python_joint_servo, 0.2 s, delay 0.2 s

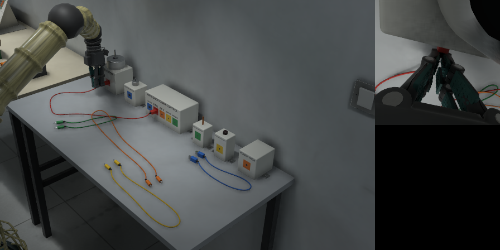R joints 123 -8 47 75 -43 -72 53, 761 189 57, -5 -17 -98, 9 -98 17, 7. Torso joints 479. Base. Camera -80 -1534 1005, 53 67 -53, 79 -61 2
arm.servo_j([2.145, -0.137, 0.826, 1.313, -0.749, -1.262, 0.925])
arm.gripper.move(0.007)
torso.move(0.479)
base.move(0.000, 0.000, 0.000)

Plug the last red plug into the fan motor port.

arm.servo_j([2.146, -0.137, 0.825, 1.316, -0.752, -1.257, 0.926])
arm.gripper.move(0.020)
